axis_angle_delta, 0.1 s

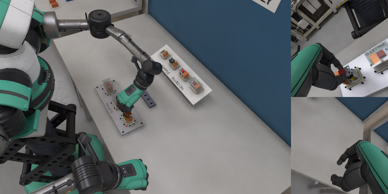R 378 -411 182, 0 0 -100, 96 26 0, 14, tips 15 26 124, 15 67 126, 7 44 74, -10 40 66, -21 39 59. L 399 -83 88, -2 -4 -100, 94 35 -3, 1, tips 15 -36 124, 16 -59 125, 7 -45 62, -10 -43 56, -22 -42 51. Base. Camera 361 -641 846, 13 62 -77, 98 -18 2

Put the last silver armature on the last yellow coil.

right position: 0.0 0.1 0.0; gripper: 1.4; thumb: 0.0 0.0 0.0; index: 0.0 0.0 0.0; middle: -0.1 0.0 -0.1; ring: 0.0 0.1 -0.1; little: 0.0 0.0 0.0
left position: 0.0 0.0 -0.9; rotation: -0.98 0.20 0.00 0.5; gripper: 0.0; thumb: 0.1 -1.3 -0.4; index: 0.2 1.3 -0.4; middle: 0.0 0.0 0.0; ring: 0.0 0.0 0.0; little: 0.0 0.0 0.0
